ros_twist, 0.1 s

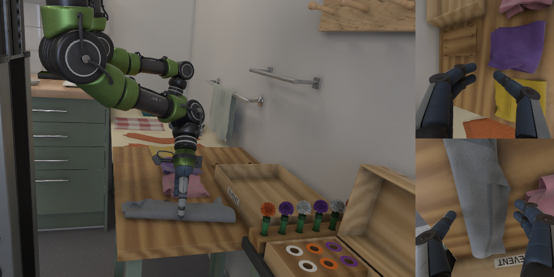R 358 -122 35, 0 0 -100, 14 99 0, 104, tips 0 -61 146, 12 60 147, -12 60 147. L 440 278 123, 41 -38 -83, -90 0 -44, 29, tips 0 24 145, 12 -23 147, -12 -22 147. Camera 199 -919 455, 25 93 -28, 97 -23 10

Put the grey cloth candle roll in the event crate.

right_twist: {linear: {x: 0.005, y: -0.005, z: -0.034}, angular: {x: 0.00, y: 0.00, z: 0.00}}
right_gripper: {position: 0.104}
right_thumb: {thumb_x: 0.000, thumb_y: 0.000, thumb_z: 0.000}
right_index: {index_x: 0.000, index_y: 0.000, index_z: 0.000}
right_middle: {middle_x: 0.000, middle_y: 0.000, middle_z: 0.000}
left_twist: {linear: {x: 0.000, y: 0.000, z: 0.000}, angular: {x: 0.00, y: 0.00, z: 0.00}}
left_gripper: {position: 0.030}
left_thumb: {thumb_x: 0.000, thumb_y: 0.000, thumb_z: 0.000}
left_index: {index_x: 0.000, index_y: 0.000, index_z: 0.000}
left_middle: {middle_x: 0.000, middle_y: 0.000, middle_z: 0.000}
